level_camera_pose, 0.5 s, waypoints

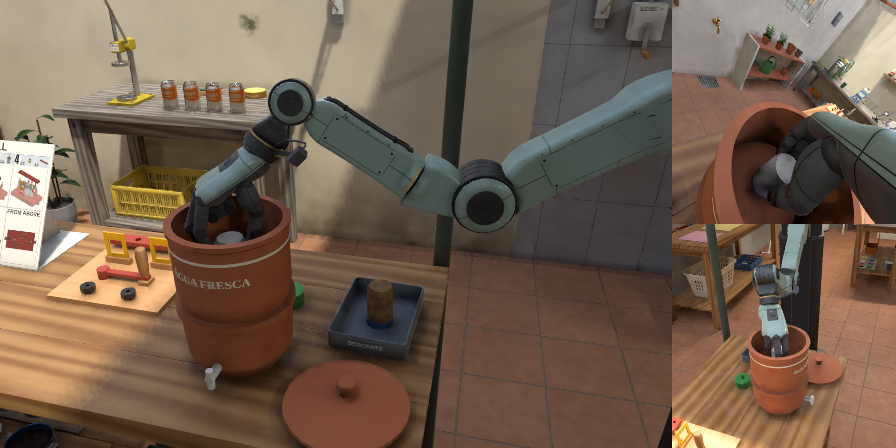R -186 450 823, 0 100 0, -97 0 -24, 43, tips 18 22 148, 31 84 150, 8 85 150, -13 52 68. Camera 681, -1 45 89, 100 1 0
R453613456500600500403500476043t500500500i500500500m500500500r500500500

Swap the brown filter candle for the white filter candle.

R453613456500600500415500552044i500501500m500499500
